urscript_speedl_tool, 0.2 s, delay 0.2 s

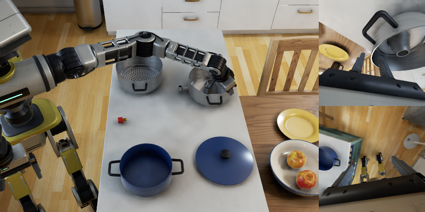R -378 787 447, 0 100 0, -85 0 -52, 110. L 291 981 1012, 37 88 29, -52 -7 85, 40. Base. Camera 1083, 0 73 68, 100 0 0

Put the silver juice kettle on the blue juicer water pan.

speedl(in_tool([0.000, 0.000, 0.000, 0.00, 0.00, 0.00]), a=5) # right
rq_move(0) # right
speedl(in_tool([0.038, -0.005, 0.073, 0.00, 0.00, 0.00]), a=5) # left
rq_move(190) # left
set_base([0.000, 0.000, 0.00])
